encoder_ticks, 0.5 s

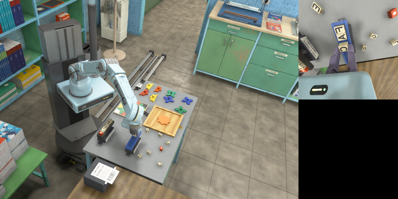R joints -4 52 -18 58 -2 92 20, 707 -9 101, -4 19 -98, 89 46 5, 20. Torso joints 418. Base. Camera 1369 -629 1140, -53 54 -65, 64 76 11
2002,2634,1841,2712,2025,3095,2277,20,418,0,0,2048

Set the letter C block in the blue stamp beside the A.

1998,2633,1840,2725,2034,3079,2284,12,418,0,0,2048
